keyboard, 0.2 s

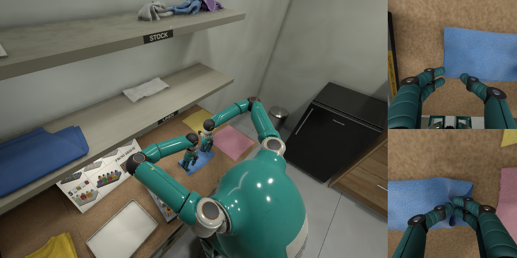R 124 926 743, 1 100 0, 72 -1 69, 0, tips 0 -8 143, 12 9 145, -12 8 145. L 20 893 592, 0 100 -1, 72 1 70, 28, tips 0 23 145, 12 -22 147, -12 -22 147. Base. Camera 949, 3 70 71, 100 -5 0

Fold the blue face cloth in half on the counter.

R> r9 w1
